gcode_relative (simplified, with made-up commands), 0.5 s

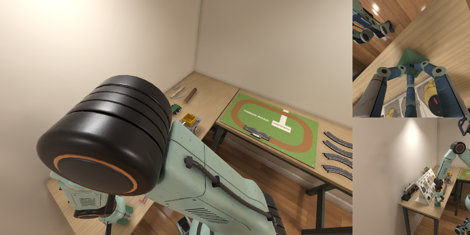R 215 342 40, 0 0 -100, 72 69 0, 13, tips 0 -12 146, 15 7 147, -14 6 147. Base. Camera 42 174 719, 59 -31 -74, -46 -89 0

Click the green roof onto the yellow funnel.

G91 G1 X0.1 Y-0.5 Z54.1 A0.0 B0.0 C0.0 S0.0
M100 (thumb) 0.0 -2.3 1.7
M100 (index) 3.4 2.5 2.4
M100 (middle) -3.1 3.3 2.1
